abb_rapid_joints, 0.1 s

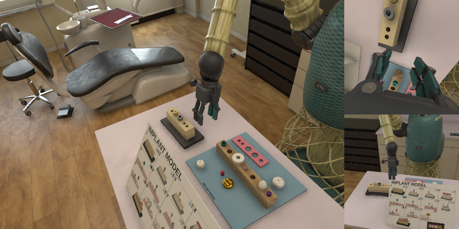R joints 150 10 21 118 -37 -33 125, 662 -105 124, 14 3 -99, -98 -13 -14, 58. Torso joints 585. Base. Camera 982 545 794, -20 -72 -66, -92 37 -12
MoveAbsJ [150.2,9.8,20.8,118.4,-36.6,-32.5,125.5], vmax, fine, tool0;
g_MoveTo 57.7;
Set_torso [584.8];
Set_base [0.0,0.0,0.0];

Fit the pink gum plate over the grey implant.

MoveAbsJ [151.5,6.1,24.8,121.1,-33.7,-31.2,129.7], vmax, fine, tool0;
